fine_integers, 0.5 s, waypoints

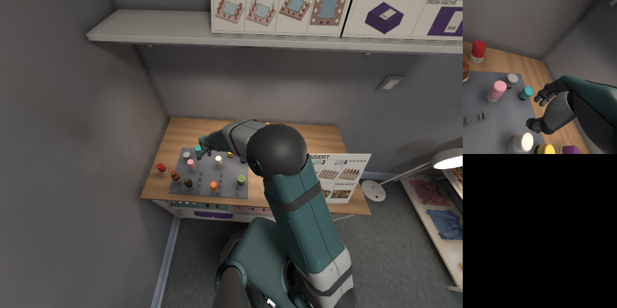R 285 576 165, 1 0 -100, 38 93 0, 37, tips 15 21 124, 24 73 125, 7 73 126. Base. Head 35 58. Camera -4 213 850, 43 30 -85, 58 -82 0
28531,57623,16524,6064,30761,16,3708,1512,2080,12429,2438,7255,12534,671,7321,12554,0,0,0,6154,10142

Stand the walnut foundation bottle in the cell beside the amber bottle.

10247,66186,15897,1337,31352,-30,3740,1492,2013,12433,2435,7245,12535,667,7327,12550,6,0,4,6152,10142
